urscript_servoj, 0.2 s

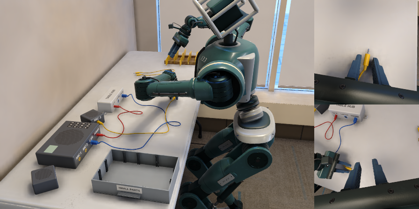R joints 63 116 -49 134 -69 60 -4, 336 -367 962, 50 24 -83, 44 -90 1, 26. L joints 81 -8 -104 92 -109 44 16, 304 -244 756, -1 -58 -82, -100 2 0, 25. Torso joints 269. Base. Camera 31 1293 1525, 21 -86 -46, -98 -21 -4
servoj([1.1021, 2.0179, -0.8618, 2.3335, -1.2051, 1.0427, -0.0660]) # right
rq_move(194) # right
servoj([1.4078, -0.1417, -1.8069, 1.6058, -1.9011, 0.7671, 0.2712]) # left
rq_move(198) # left
set_torso([0.269])
set_base([0.000, 0.000, 0.0000])

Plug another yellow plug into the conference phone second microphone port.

servoj([1.1020, 2.0176, -0.8618, 2.3324, -1.2047, 1.0432, -0.0667]) # right
servoj([1.4049, -0.1430, -1.8096, 1.6022, -1.9024, 0.7659, 0.2701]) # left
rq_move(254) # left
